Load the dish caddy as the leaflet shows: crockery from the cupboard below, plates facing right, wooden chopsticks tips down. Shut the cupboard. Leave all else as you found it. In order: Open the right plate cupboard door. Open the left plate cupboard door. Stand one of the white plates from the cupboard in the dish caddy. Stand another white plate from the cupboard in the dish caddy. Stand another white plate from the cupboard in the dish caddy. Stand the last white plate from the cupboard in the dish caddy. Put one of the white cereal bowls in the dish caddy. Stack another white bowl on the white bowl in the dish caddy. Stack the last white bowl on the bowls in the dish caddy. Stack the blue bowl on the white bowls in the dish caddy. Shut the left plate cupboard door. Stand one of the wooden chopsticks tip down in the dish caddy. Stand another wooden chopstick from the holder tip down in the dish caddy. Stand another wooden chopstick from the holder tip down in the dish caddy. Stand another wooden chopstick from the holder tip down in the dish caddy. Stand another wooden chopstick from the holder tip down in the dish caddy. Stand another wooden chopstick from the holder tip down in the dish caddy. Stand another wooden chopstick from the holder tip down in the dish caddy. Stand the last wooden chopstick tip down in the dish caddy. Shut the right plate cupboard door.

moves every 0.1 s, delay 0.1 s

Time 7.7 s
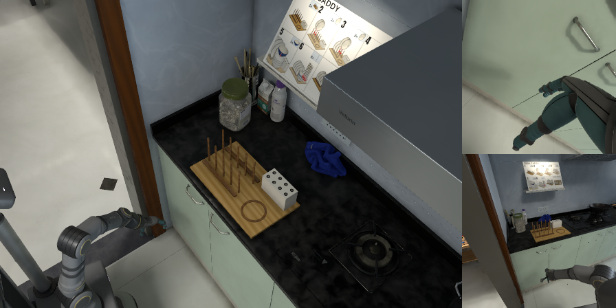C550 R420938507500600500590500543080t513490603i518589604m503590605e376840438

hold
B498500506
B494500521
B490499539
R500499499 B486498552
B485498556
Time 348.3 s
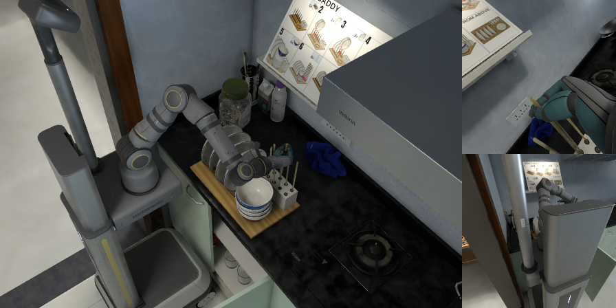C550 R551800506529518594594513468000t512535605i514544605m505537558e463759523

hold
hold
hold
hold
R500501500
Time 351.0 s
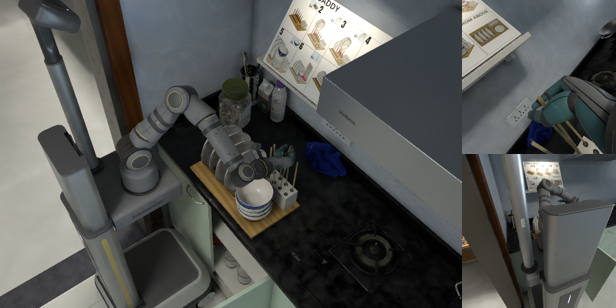C550 R552799505529518594594513468000t512531604i514548606m505537562e464760522

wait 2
Rt500504500i500494499
hold
Rt501504500i501494499
Rt500504500
Rt500503499m500500499
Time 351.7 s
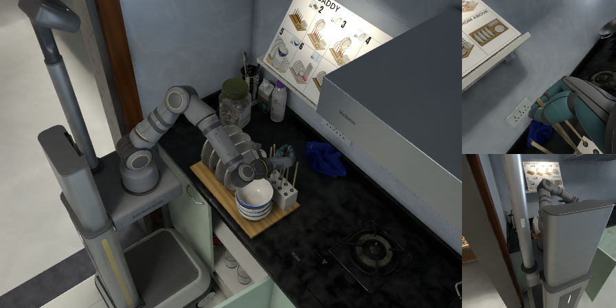C550 R552799505529518594594513468000t513533605i514544605m505537563e464760522

Rt501504499i501496499m500500497
Rt501504499
Rm500500497
Rm500500498
Rt500505498i500495498m500500498
Rt500504499i500496499
R500500504498500500500
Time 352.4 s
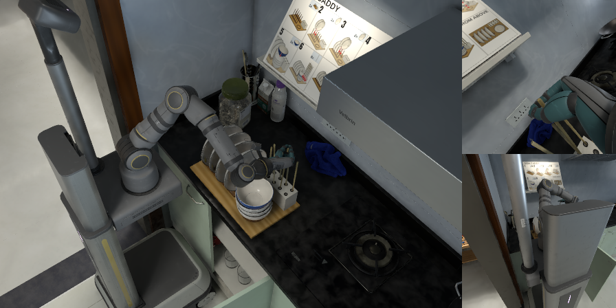C550 R552799505529518594594513468000t512534605i514543605m506537558e464760522

R500501508497500500500t501503499i501497499
R500501511495500499500m500500501
R501501512495499499500i500497499
R501501512495499499500t500504499i500499500m500500502
R500501511495500500500i500501500m500500502
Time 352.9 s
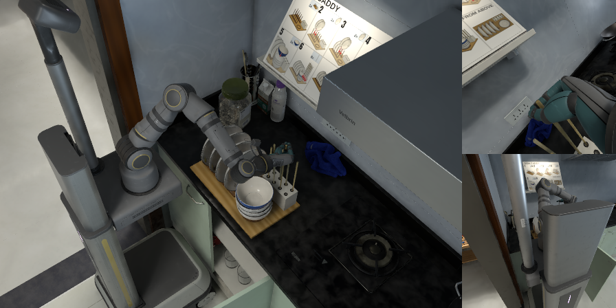C550 R552800508529522593594511468000t512533605i514541605m506537559e463760524

R500501508i500499500
hold
hold
hold
Rt501505499i501496499
